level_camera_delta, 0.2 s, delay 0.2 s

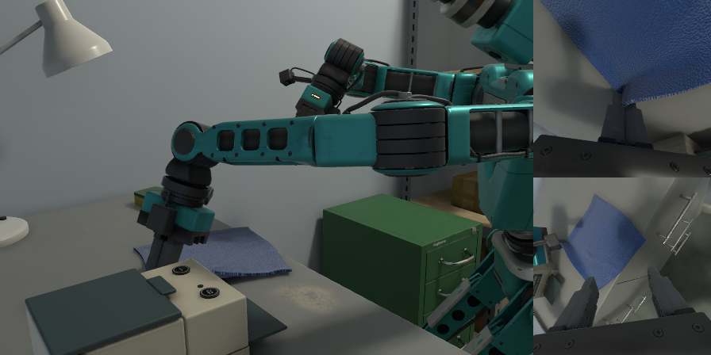R 37 205 927, -52 81 -26, 18 41 90, 66. L -172 334 676, -33 93 -18, 86 22 -46, 5. Camera 1161, -1 26 97, 100 3 0

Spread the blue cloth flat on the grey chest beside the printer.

R505470513510477519509 L487499487498501501495
